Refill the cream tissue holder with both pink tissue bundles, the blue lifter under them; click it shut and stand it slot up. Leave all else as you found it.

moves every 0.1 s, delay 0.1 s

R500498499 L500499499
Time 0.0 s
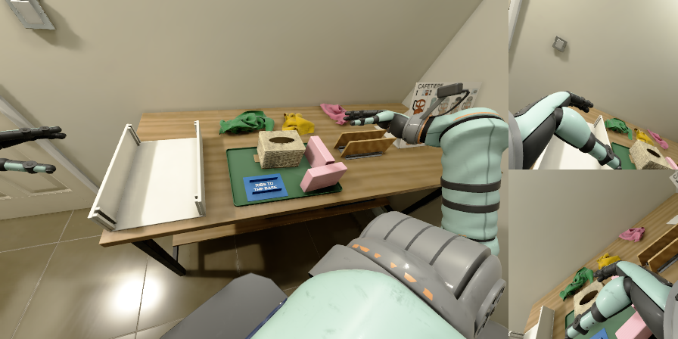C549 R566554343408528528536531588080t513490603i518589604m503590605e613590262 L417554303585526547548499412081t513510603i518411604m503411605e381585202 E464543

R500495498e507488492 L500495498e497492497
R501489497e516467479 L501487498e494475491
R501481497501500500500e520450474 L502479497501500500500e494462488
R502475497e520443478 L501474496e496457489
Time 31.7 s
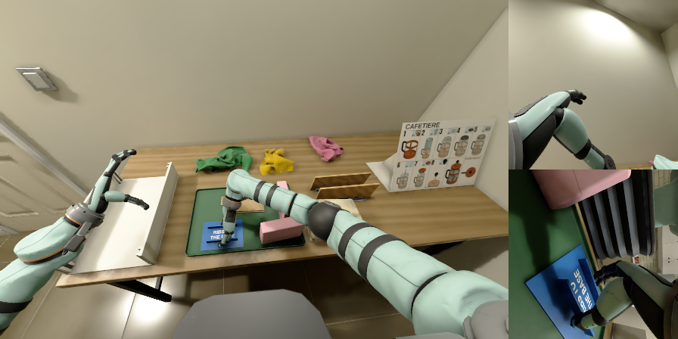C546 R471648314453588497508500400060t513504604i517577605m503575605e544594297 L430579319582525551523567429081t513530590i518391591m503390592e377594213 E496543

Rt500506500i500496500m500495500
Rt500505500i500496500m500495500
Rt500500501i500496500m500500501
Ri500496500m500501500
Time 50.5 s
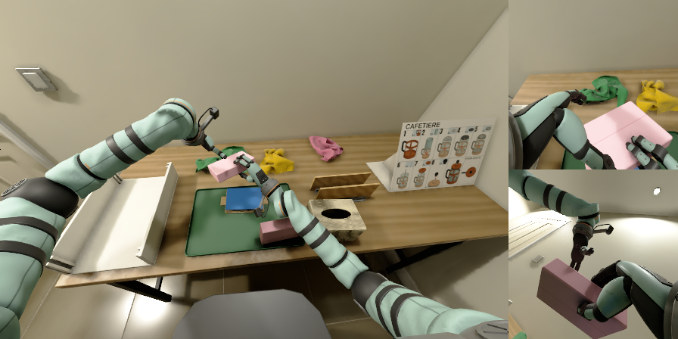C547 R486603351429533562481406529029t512517604i517559605m503559605e569620263 L470592357558582498551463422081t513528592i518393592m503392593e400566294 E496543

hold
hold
L506507498500501499500t500497503i500503503m500503503
L512516497t500498501i500500501m500501500
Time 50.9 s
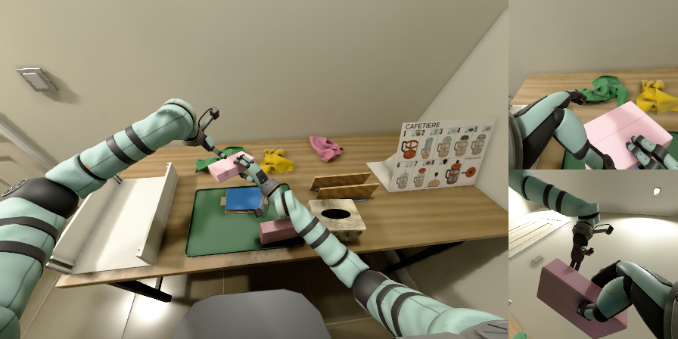C546 R486603351429533562481406529029t512517604i517559605m503559605e569620263 L470593358558582498550463422081t513528592i518393592m503392593e400567294 E496543

L516519497500501499500t500499501i500500501m500502501
L516520498i500501500
L515518499t500498502i500504502m500502502
L512514499t500499501i500501501m500499500
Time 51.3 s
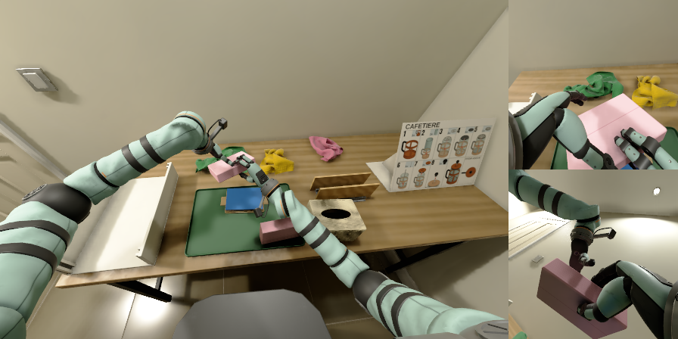C546 R486603351429533562481406529029t512517604i517559605m503559605e569620263 L476602357559581497549462422081t513526593i518395594m503395594e405573294 E496543

L506507498t500498501i500503502m501500500
Lt499500500i500500501m500501501
Lt500499501i500501501
Lt500496502i500502501m500502501
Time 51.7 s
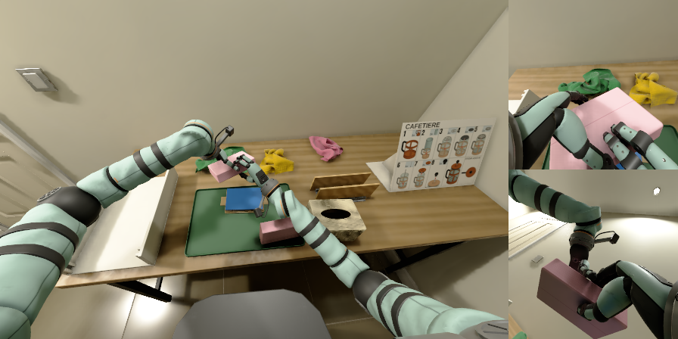C546 R486603351429533562481406529029t512517604i517559605m503559605e569620263 L479605357559581497549462422081t513525594i518397595m503395595e406574294 E496543

Lt500499501i500504503m500502502
Lt500497502i500505503m500505503
Lt500503498i500505503m500504503
Li500506504m500505504
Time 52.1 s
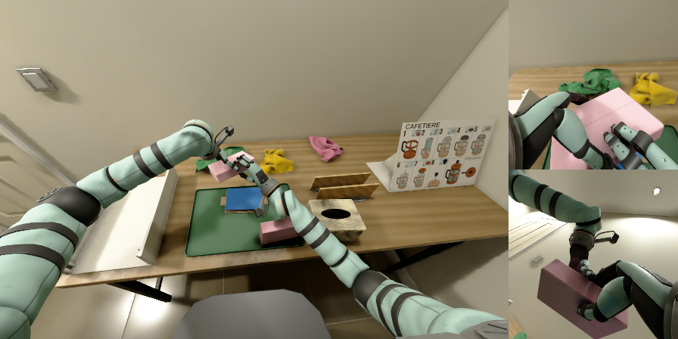C546 R486603351429533562481406529029t512517604i517559605m503559605e569620263 L479605357559581497549462422081t513523596i518401598m503399598e406574294 E496543

Rt502512498 Lm500504503
Li500505503m500505503
Li500501500m500506503
R500499499 Lm500505503
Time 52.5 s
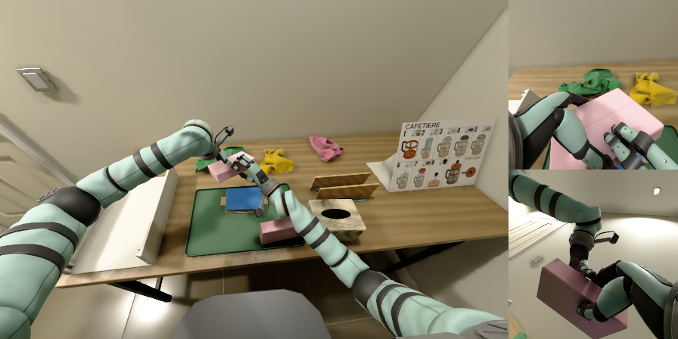C546 R486603351429533562481406529029t513517604i517559605m503559605e569620263 L479605357559581497549462422081t513526594i518405601m503404602e406574294 E496543

Lm500505503
Lm500505502
Lt500498501i500502501m500501500
Lt500495503i500505502m500502500
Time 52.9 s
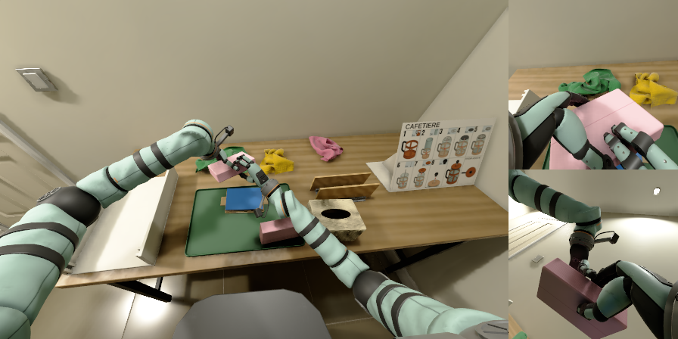C546 R486603351429534562481406529029t513518604i517559605m503559605e569620263 L479605357559581497549462422081t513525595i518406601m503408604e406574294 E496543

Lt500492505i500507503m500503500
Li500506502
Lt500493503i500507503m500506501
Lt500494502i500508503m500507502
Lt500495502i500508504m500507502
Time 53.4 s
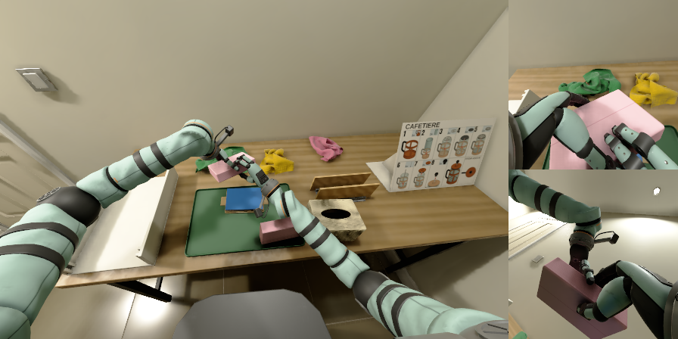C546 R486603351429534562481406529029t513518604i517559605m503559605e569620263 L479605357559581498549462422081t513517599i518408602m503409605e406574294 E496543

Li500509503
L501499499
hold
L500499499i499507502
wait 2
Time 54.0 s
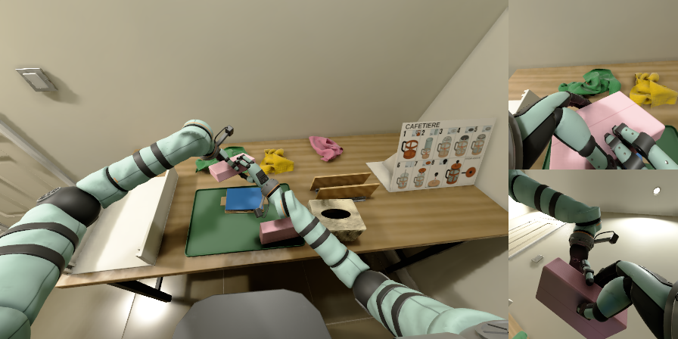C546 R486603351429534562481406529029t513517604i517559605m503559605e569620263 L478605357559581497549462421081t513517599i517411604m503411605e406574294 E496543

Rt500509498i500495499m500498499
Rt500503500i500498500m500499500
Rt500499500i500501500m500501500
Rt500499500i500501500m500501500
Rt500499500i500502500m500502500 Lt500496501i500506502m500507500
Rt500499500i500502500m500503500 Lt500494503i500507503
Rt500496500i500506500m500506500 Lt500492503i500509503m500508500
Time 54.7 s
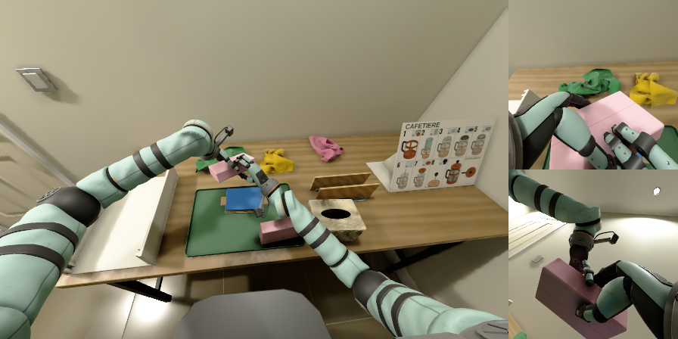C546 R486603351429533562481406529035t513514605i517562605m503562605e569620263 L478605357559581497549462422081t514516600i517412604m503414606e406574294 E496543

Rt500490500i500510500m500510500
Rt500490499i500509500m500509500
Rt500494499
Rt500499500 Lt498495501
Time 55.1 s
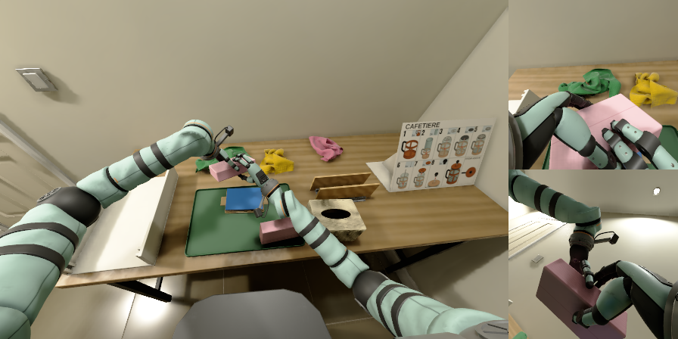C546 R486603351429533562481406529055t513504604i517572605m503572605e569620263 L479605357559581497549462422081t514514601i518413605m503415606e406574294 E496543

Rt500501500
R502497497t500502500
R513493488
R525490478498499500500t500501500
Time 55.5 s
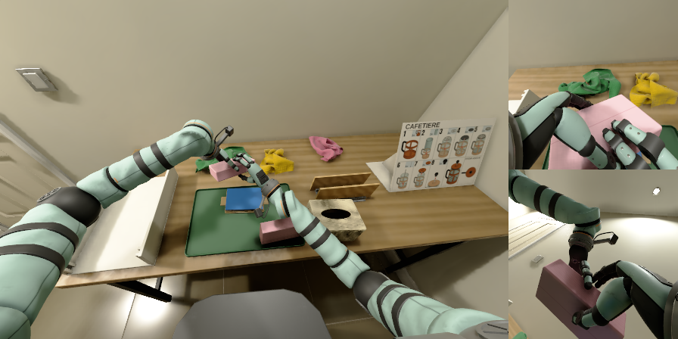C547 R489602349429534562481406529054t513506604i517572605m503572605e572620262 L479605357559581497549462422081t513513601i518413605m503416606e406574294 E496543

R534494472489498502500
R538503469479497503500 L502499498501501500500
R535510471473497504500e559474493 L504507497504504501500
R531515475470497505500e557464502 L507516495506509502500
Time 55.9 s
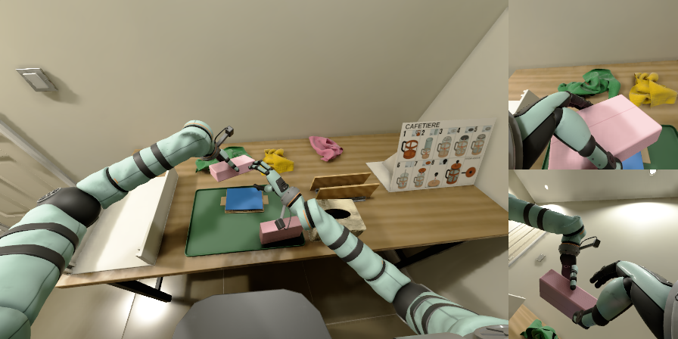C546 R503603336425546548483417553053t513506604i517572605m503572605e594613256 L479607357558581498547464419081t513513601i518413605m503416606e405575294 E496543

R529517478468496505500 L509523494508513502500
R528518478468496504500e547453507 L510527493510515502500
R529519478468496504500e541450507 L510530491511516502500
R529518478469496504500e534449506 L511531490511516503500
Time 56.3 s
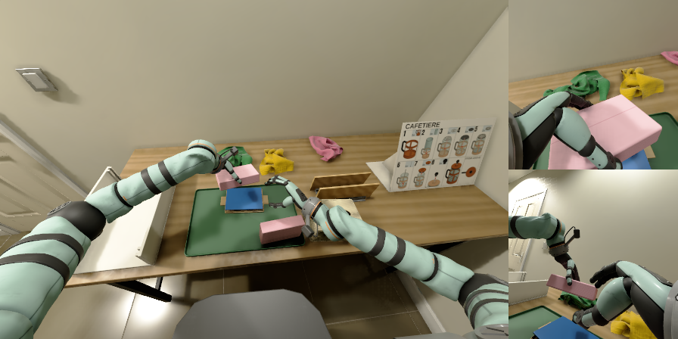C547 R515612325419556519485449585053t513506604i517572605m503572605e615593257 L483619354555584497529478407081t513513601i518414605m503416606e405584289 E496543

R529518478469496504500e527449506 L511529491511516503500
R528519478469496504500 L510528491511516502500
R524517481473496503500 L508524492509513501500
R519512485479497502500 L506518494507510501500
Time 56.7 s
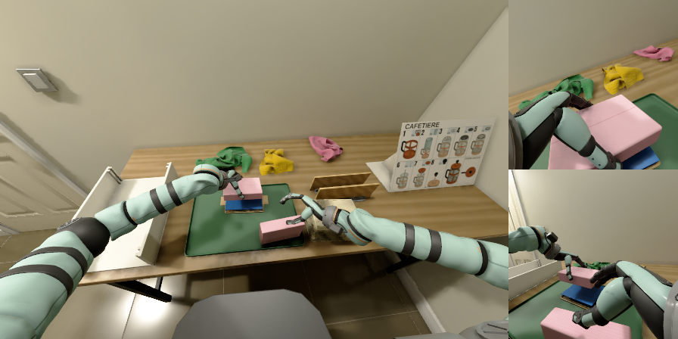C546 R527620316415552490482490598053t513506604i517572605m503572605e624574259 L488632351551586498507494400081t513514601i518414605m503416606e406592285 E496543

R510506491488498501500 L503509497
R503501497 L500502498501501500500
hold
hold
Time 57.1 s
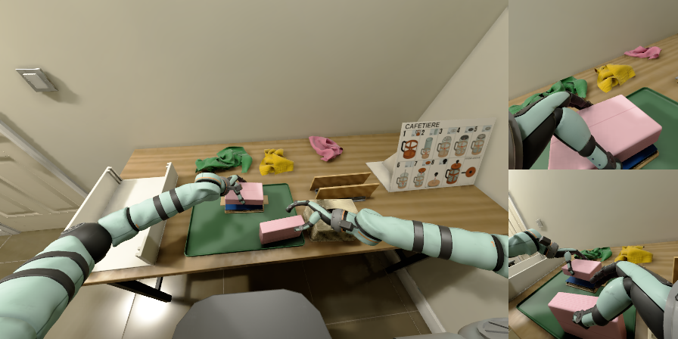C546 R530622313415550483481500598053t513506604i517572605m503572605e625570259 L489635350550586499502497400081t513514601i518414605m503416606e406593284 E496543

hold
hold
R498499499
hold
hold
R499498499
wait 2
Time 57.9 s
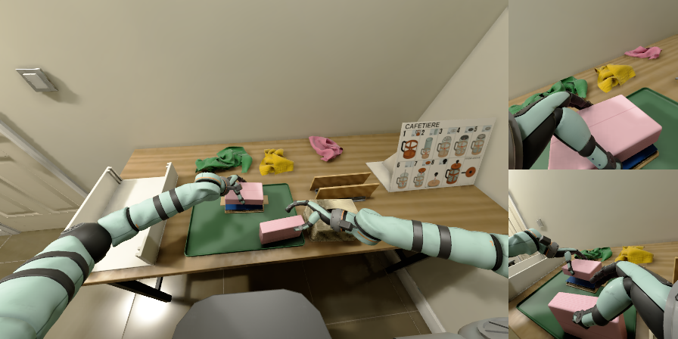C546 R530622313415550483481500598053t513506604i517572605m503572605e625571259 L489635350550586499502497400081t513514601i518414605m503416606e406593284 E496543

R494509498 L498505501503499497500
R490520497 L497511502505499494500
R488522497 L497513501503499495500
R490519497 L498512500
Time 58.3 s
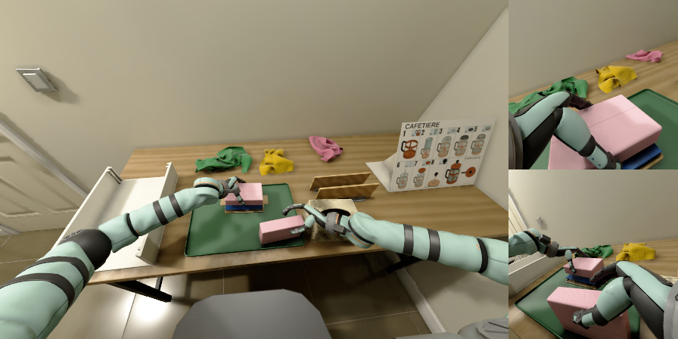C546 R526629313415550483480500598053t513506604i517572605m503572605e623578260 L488639351555583503504501400081t513514601i518414605m503416606e406597281 E496543

R494511498 L499507499
L500501499501500500500
hold
L499500499
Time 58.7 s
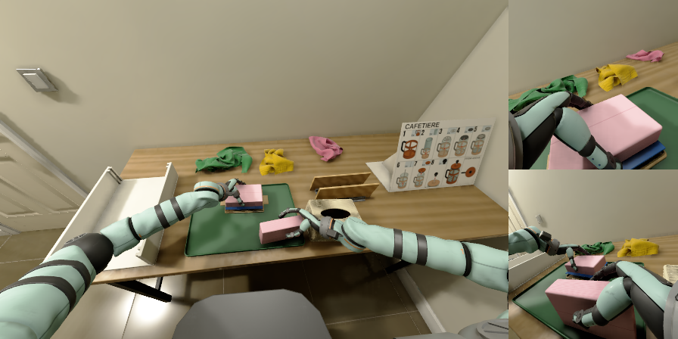C546 R525632313415550483481500598053t513506604i517572605m503572605e621581260 L488641351556583504504502400081t513514601i518414605m503416606e407598280 E496543

L499500499t500496501i498507501m501505500
hold
Rt500506500i500495500m500495500 Lt500498501i499503501m500502500
Lt499500500i501498500m499500500
Rt500506500i500495500m500495500 Lt499501499m500499500
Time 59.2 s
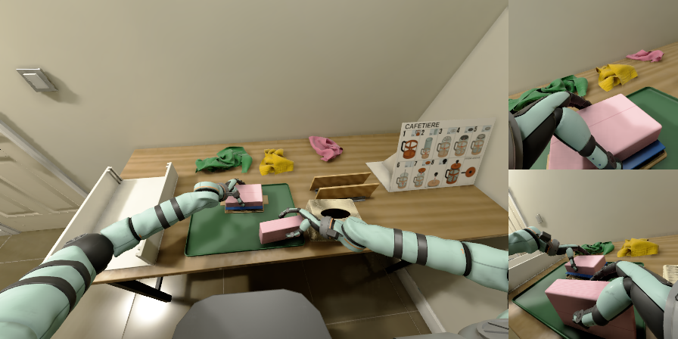C546 R525632313415550483481500598049t513509604i517570605m503570605e621581260 L488641351555583504504502400081t513514601i517413605m503415605e407598280 E496543

Rt500504500i500495500m500495500 Lt500502499i500499500m500499500
Rt500504500i500495500m500495500 Lt499502499i500499500m500498501
Rt500504500i500495500m500495500 Lt499502499i499498499m500498500
Rt500504500i500495500m500495500 Lt504508495i499488492m500487494
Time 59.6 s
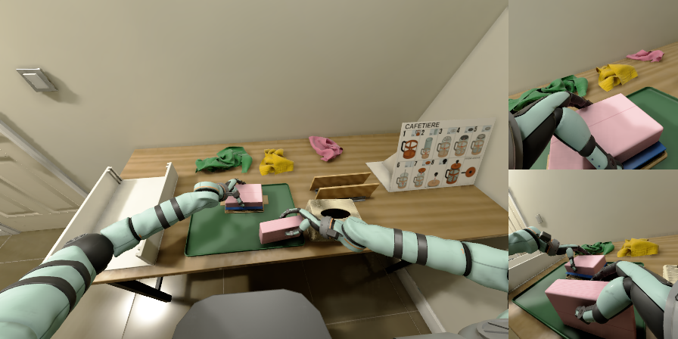C546 R525632313415550483481500598037t513514604i517564605m503564605e621581260 L488641351555583504504502400081t513517599i519410604m503413606e407598280 E496543

Ri500495500m500495500 Lt500513489i499481486m500481489
Rt500502500i500498500m501500500 Lt498512489m500484490
Rt500507499i500497499m500500499 Lt498506494i500492494m500490493
Rt501512498i500494498m500499499 Lt499500499
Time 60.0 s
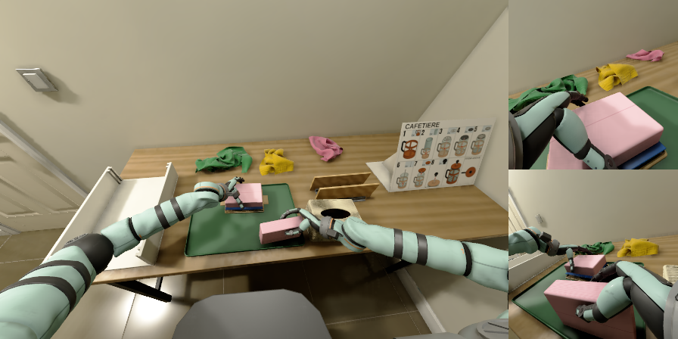C546 R525632313415550483481500598034t513515604i517561606m504562605e621581260 L488641351555583503504502400081t513530590i518393592m503395596e407598280 E496543

Rt501512498i500493498m500497499 Lt500499502
Rt501512498i500492498m500495499 L498494499t500498502
Ri500491499 L497486499
R499490499 L495478498499499500500
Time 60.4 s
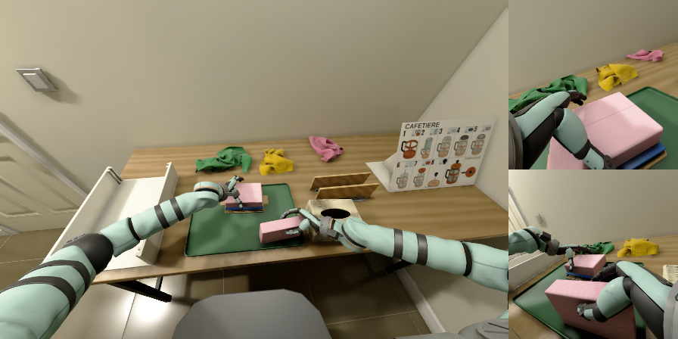C546 R525632313415550483481500598030t513518604i518560605m504561605e621581260 L488639351555583503504502400081t513529591i518393592m503393594e406597280 E496543

R498476499501500500500 L494470497498499500500
R491468502507500502500 L491465496496499500500
R478469506517499504500e494514500 L489464494492498500500
R470473509523499505500e486532498 L488464493489497500500
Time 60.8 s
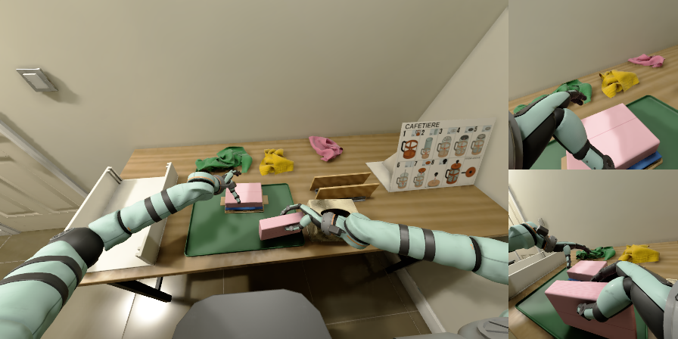C546 R522623314414550487480492598029t513517604i518559605m504560605e622579261 L485627350555583500506497400081t513529591i518393592m503392594e400590283 E496543

R467476511525499506500e479543494 L487464493488496501500
R467477511526499507500e472549491 L487463493488496501500
R468478511526500507500e465552488 L487463492488497500500
R468478511526500507500 L487463492488497500500
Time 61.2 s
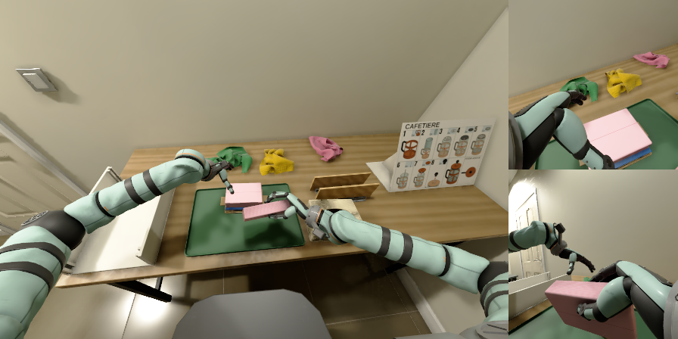C546 R508612320410544503481454587029t513517604i518559605m504560605e610599258 L479611347555583489512480403081t513529591i518393592m503392594e396577287 E496543

R467478511525500506500 L487463493488496501500
R467479511525500506500 L488464493489496501500
R468479511525500507500e428542483 L489467493489497501500
R471480510523500506500e432528490 L490471494490498500500
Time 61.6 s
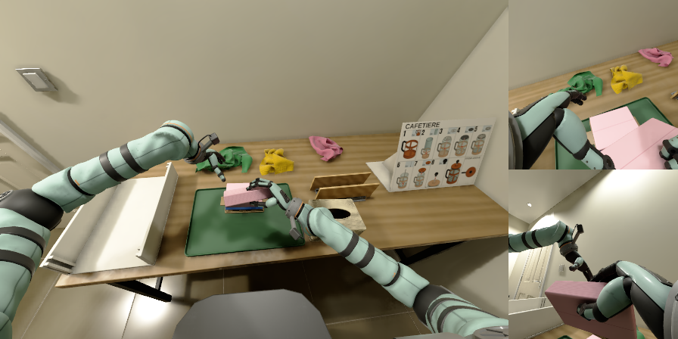C546 R494603326407532518486423563029t513517604i518559605m503560605e584619252 L474596343555581478518464409081t513529591i518393592m503392594e393564290 E496543

R475482508520500505500e444516497 L492477495493498500500
R483488505514500504500 L496484496496498501500
R493494501 L499492498
L501497499499500500500
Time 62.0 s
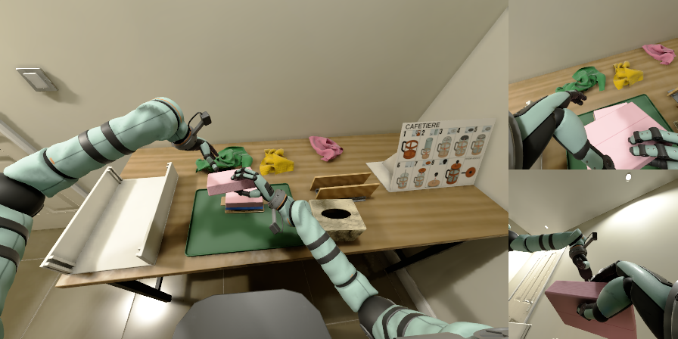C546 R485597330405521524491409541029t513517604i518559605m503560605e567624251 L471588342555579473521456413081t513529591i518393592m503392594e392558290 E496543

hold
hold
hold
hold
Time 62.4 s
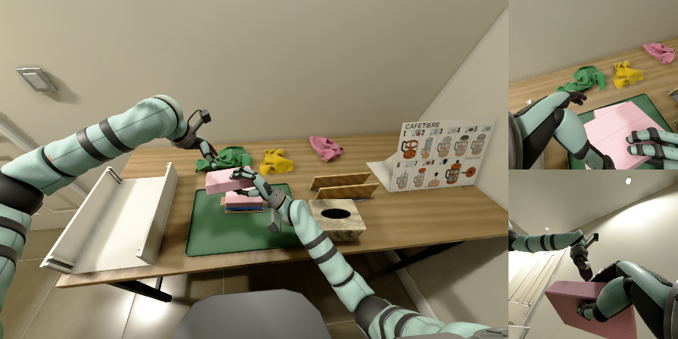C546 R485597330405521524491409541029t513517604i518559605m503560605e567624251 L471588342555579472521455413081t513529591i518393592m503392594e392558290 E496543

R501498499
hold
R501499499
R501499499
hold
L501500498t500498502i500502502m501503502
L506507495501501500500t500499501i500501501m501501501
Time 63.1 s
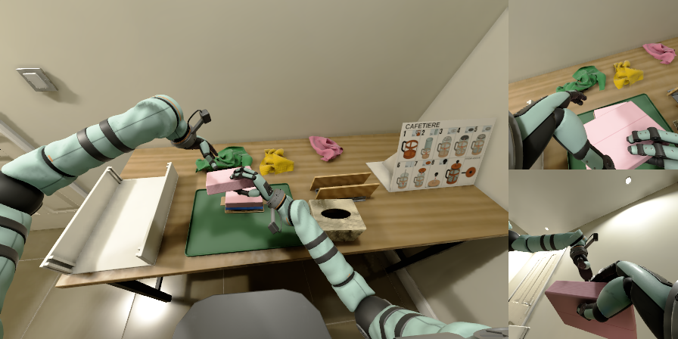C546 R485597330405521524491409541029t513517604i518559605m503560605e567624251 L471588342555579472521455413081t513529591i518393592m503392594e392558290 E496543

L512514492t500496503i500503502m500502501
L515518490t500498502i500501501
L515519490t500498501i500503502m500502501
L513517492t500501500i500501501
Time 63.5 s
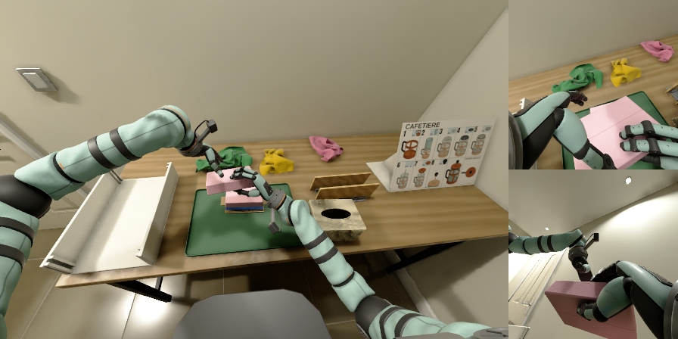C546 R485597330405521524491409541029t513517604i518559605m504560605e567624251 L476595339555579472520456413081t513526594i518395594m503395595e394563291 E496543

Rt502512498m500498500 L511514494t500499500i500501501
L507507496t500496503i500503502m500502501
L502501498501501500500t500500499i500501500m500499500
Lt500498501i500503501m500501500
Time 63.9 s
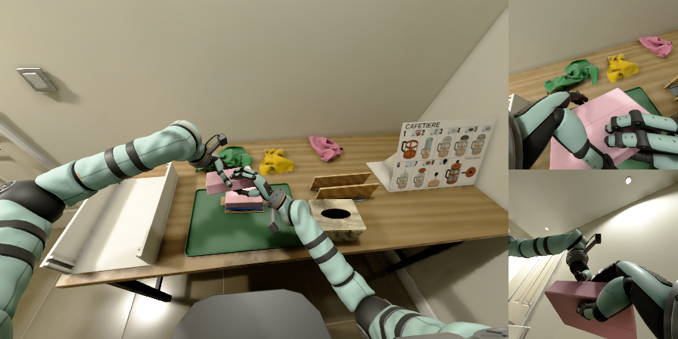C546 R485597330405521524491409541029t513518604i518559605m503560605e567624251 L480600337555579472520456413081t513525595i517397596m503397596e396565291 E496543

L500499499500500500500t500501499i500498499m500499500
Lt500503498i500501501m500502502
Lt500503498i500503502m500504503
Li500504504m500505504
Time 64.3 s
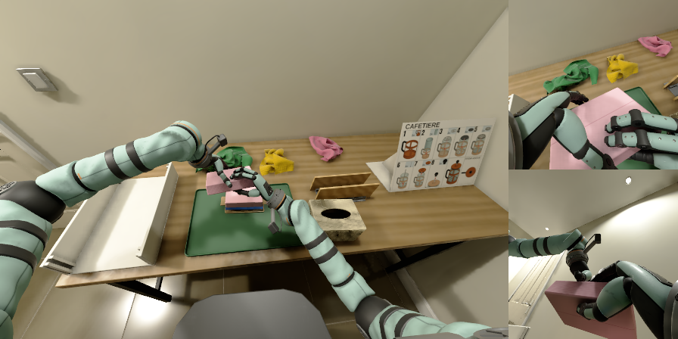C546 R485597330405521524491409541029t514518604i518559606m503560605e567624251 L480600337555579472519456412081t513527593i517399596m504398598e396566291 E496543

Li500504503m500505504
Li500505503m500505503
Li500508504m500506503
Lm500506503
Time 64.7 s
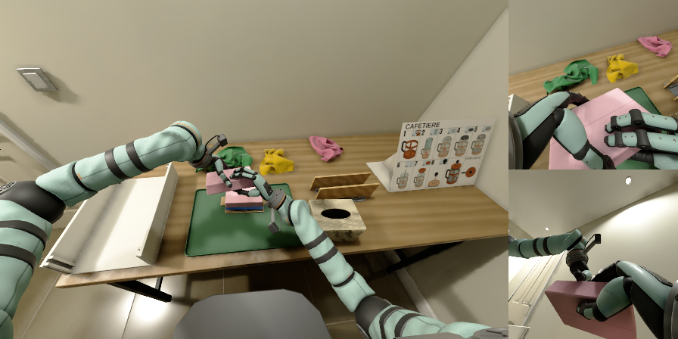C546 R485597330405521524491409541029t514518604i518559606m503560605e567624251 L480600337555579472519456412081t513528592i517405600m504404602e396566291 E496543

Li500501501m500505503
Li500499499m500505502
Lm500505501
Lt500499501i500503501m500501500
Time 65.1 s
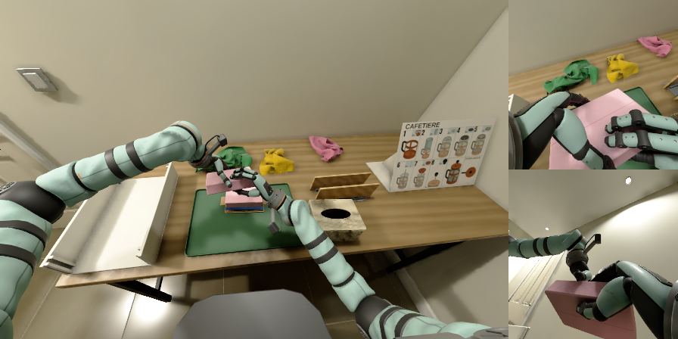C546 R485597330405521524491409541029t514518604i518559606m503560605e567624251 L480600337555579472519456412081t513528592i517405601m504409604e396566291 E496543

Lt500496503i500505503m500502501
Lt500493504i500507503m500503500
Rt499511498 Lt499493504i500508503m500504501
Li500508503m500506501
Lt498496502i500509503m500508501
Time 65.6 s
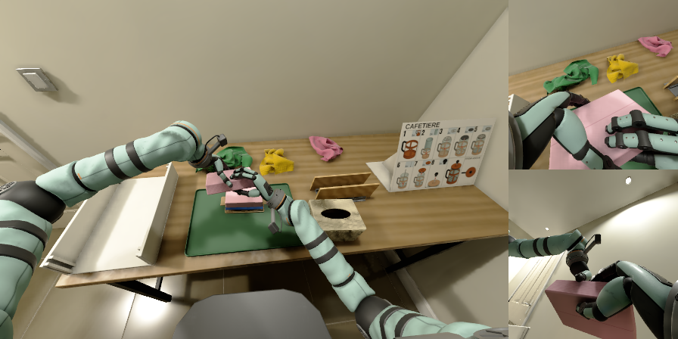C546 R485597330405521524491409541029t515518604i518559606m504560605e567624251 L480600337555579472519456412081t514521597i517409603m503411605e396566291 E496543

hold
Li500509503
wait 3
L501499499
hold
hold
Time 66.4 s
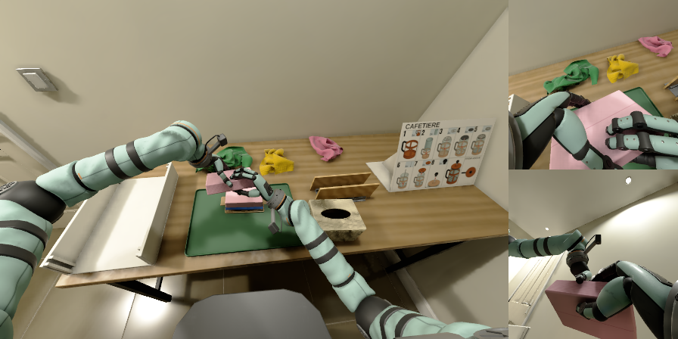C546 R485597330405521524491409541029t514518604i518559606m503560605e567624251 L480600337555579472519456412081t513522597i518410603m504412605e396566291 E496543

Rt498511498 Lt498498501m501506501
hold
hold
L500499499
hold
hold
L501499499
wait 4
Lt500497502m500506501
hold
Rt497511497
hold
